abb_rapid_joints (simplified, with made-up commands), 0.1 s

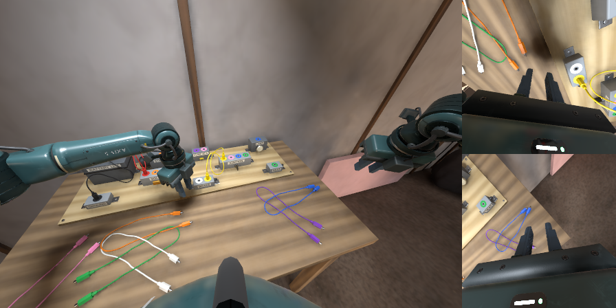R joints 83 82 -71 121 -105 85 -127, 436 -384 214, 41 -11 -91, -26 -97 0, 26. L joints 83 42 -90 101 -92 84 -55, 456 155 93, -3 -8 -100, 91 -41 0, 26. Torso joints 392. Base. Head 0 38. Camera 116 0 513, 79 0 -62, 0 -100 0
T_ROB_R: MoveAbsJ [82.7,82.3,-71.1,121.3,-104.7,85.4,-126.5], v10, fine, tool0;
T_ROB_R: g_MoveTo 25.8;
T_ROB_L: MoveAbsJ [83.1,41.5,-89.6,101.0,-92.0,83.9,-54.7], v10, fine, tool0;
T_ROB_L: g_MoveTo 26.5;
Set_torso [392.5];
Set_base [0.0,0.0,0.0];
Set_head [-0.1,38.0];

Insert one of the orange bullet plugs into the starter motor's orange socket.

T_ROB_L: MoveAbsJ [80.0,48.0,-87.0,102.6,-87.6,79.7,-55.1], v300, fine, tool0;
Set_base [0.1,0.0,0.0];
